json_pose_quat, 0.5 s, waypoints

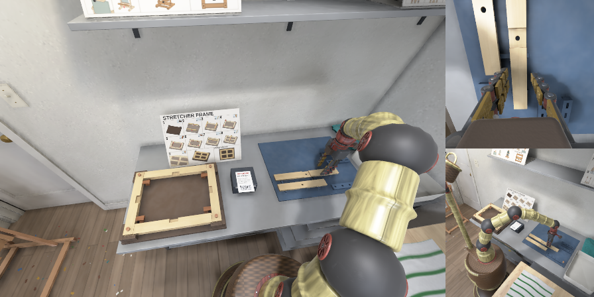R 576 -345 869, -1 0 -100, 99 13 -1, 46. Base. Camera 56 187 1613, 66 0 -75, -1 -100 0
{"arm": {"position": [0.576, -0.345, 0.869], "rotation": [0.003, -0.659, -0.752, 0.002], "gripper": 0.046}, "base": [0.000, 0.000, 0.000]}

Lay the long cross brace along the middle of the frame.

{"arm": {"position": [0.575, -0.345, 0.839], "rotation": [0.003, -0.663, -0.749, 0.002]}}
